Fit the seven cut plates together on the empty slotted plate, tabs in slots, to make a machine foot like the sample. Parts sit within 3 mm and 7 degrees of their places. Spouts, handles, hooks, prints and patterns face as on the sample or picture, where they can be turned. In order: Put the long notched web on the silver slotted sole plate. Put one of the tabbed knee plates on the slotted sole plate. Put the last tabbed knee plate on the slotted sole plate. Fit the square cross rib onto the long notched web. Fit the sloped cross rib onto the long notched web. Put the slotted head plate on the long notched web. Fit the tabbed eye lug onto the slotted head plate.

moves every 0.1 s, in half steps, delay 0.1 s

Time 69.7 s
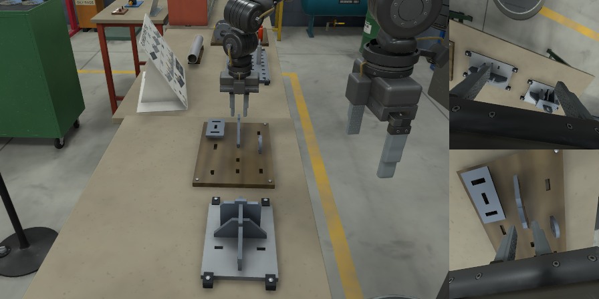C533 R512636507500600500600500494026e559542536 L554582371500600500508500400110e586480325

hold
R502514500
R500532498
R500546500
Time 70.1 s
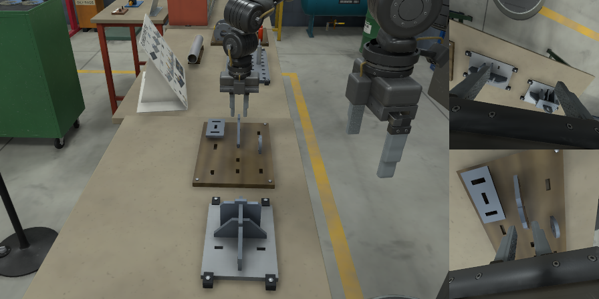C533 R512637507500600500600500494026e559542536 L554582371500600500508500400110e586480325

R500548500
R500540500e494518492
R502526500
R500510500
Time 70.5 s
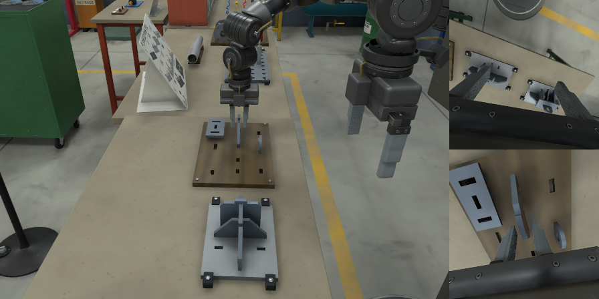C533 R512647507500600500600500494026e557548535 L553582371500600500508500400110e586480325

hold
hold
R500500500500500500474
hold
hold
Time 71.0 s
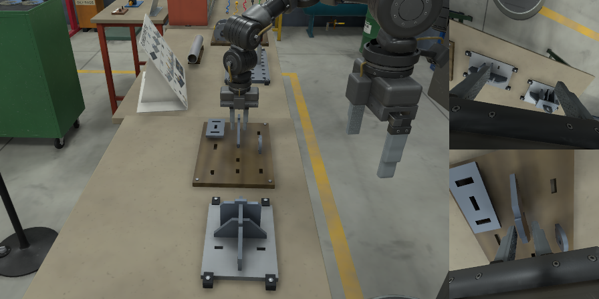C533 R512648507500600500600500494026e557548535 L554582371500600500508500400110e586480325

hold
hold
hold
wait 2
R500486500
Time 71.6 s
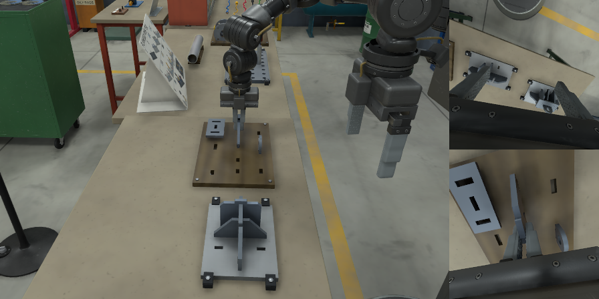C533 R512648507500600500600500494008e557548535 L554582371500600500508500400110e586480325

R500468498
R499442487500496500500
R502422472500490500500
R501416441500480500500
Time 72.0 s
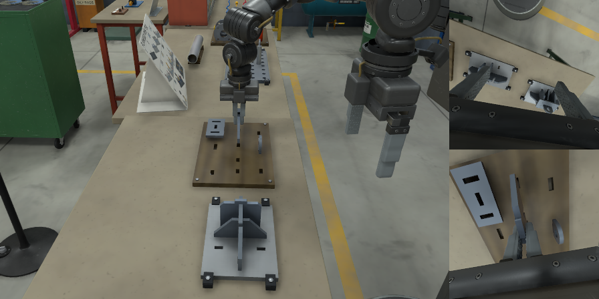C533 R512641505500600500600500496008e558545535 L553582372500600500508500400110e586481325

R501426414500472500500e477454458
R500444391500462500500e467456439
R500462381502454500500
R499476377502448500500
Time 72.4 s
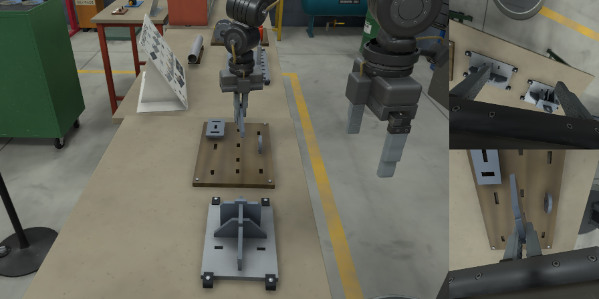C533 R512627487500600500598500519008e554536528 L553582371500600500508500400110e586480325

R502484375500446500500
R502490375500444500500
R502494375500444500500e467490400
R502496375500446500500e473486393
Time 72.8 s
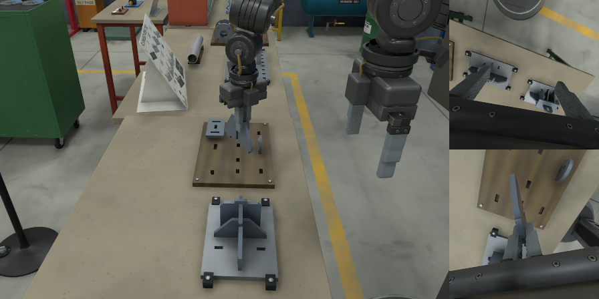C533 R512625461500600500583500555008e546533510 L553582371500600500508500400110e586480325

R500496375500446500500
R500494373500444500500
R502494375500444500500
R501496377500446502500
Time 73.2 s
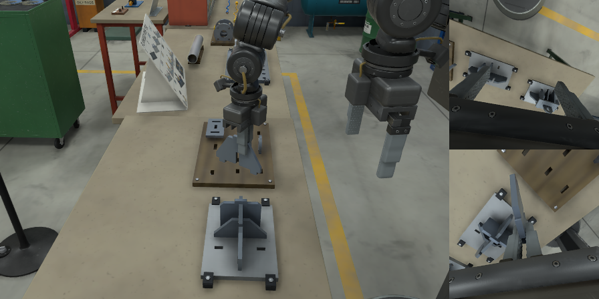C533 R512625435501600500555499583008e541531487 L553582371500600500508500400110e586480325

R501498377500448502500
R501500379500452502500
R502502384500456502500
R502506402500466502500e524510395
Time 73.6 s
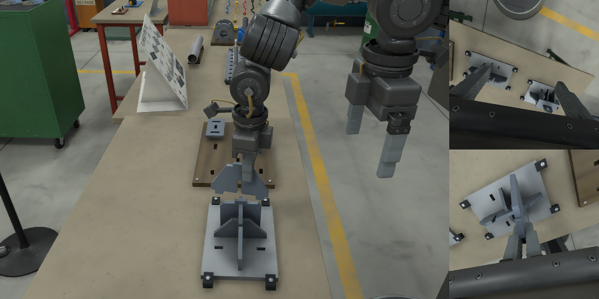C533 R512625410501600500522500598008e542532462 L553582371500600500508500400110e586480325

R501510422500476502500e523512415
R498512452500486502500e516514446
R499514475e509514469
R499510494
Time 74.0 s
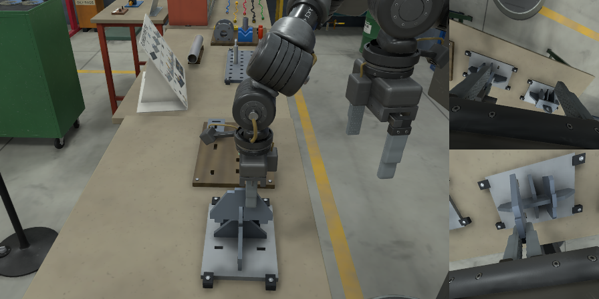C533 R513628395500600501506499600008e546535444 L554582371500600500508500400110e586480325

hold
hold
hold
hold
hold
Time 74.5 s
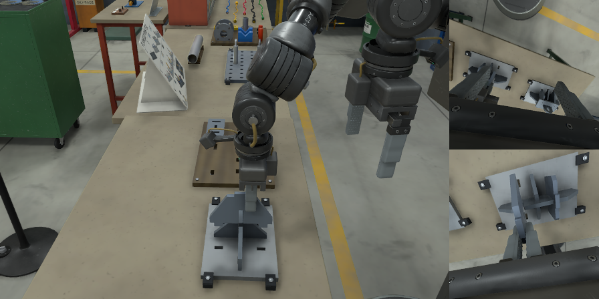C533 R512629395500600500506500600008e547537442 L553582371500600500508500400110e586480325

R500500500
R500504500
R500510500
R500514500
R500518500
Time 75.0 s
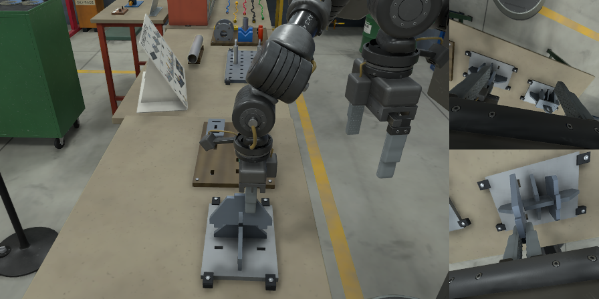C533 R512631395500600500506500600008e547538442 L553582371500600500508500400110e586480325

R502522500
R502524500
R502524500
R500522500
